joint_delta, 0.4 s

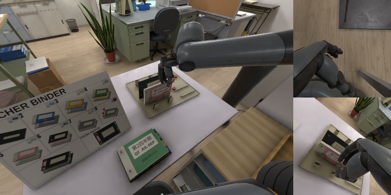R joints 107 83 -101 130 83 -58 54, 521 -157 914, -17 -8 -98, 94 28 -19, 21, tips 17 28 124, 25 66 125, 6 66 125, -14 67 120. L joints -50 21 -19 49 -135 -18 -58, -86 325 323, 69 -11 -72, 56 -54 62, 96, tips 17 13 122, 29 -106 123, 6 -107 125, -18 -107 121. Torso joints 510. Base. Head -8 48. Camera 128 -11 1263, 66 -9 -74, -14 -99 0

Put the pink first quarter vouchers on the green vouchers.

R349596492496112772639502t500499500i500500500m500500500r500500500 Lt500500500i500500500m500500500 B500500500 E501500
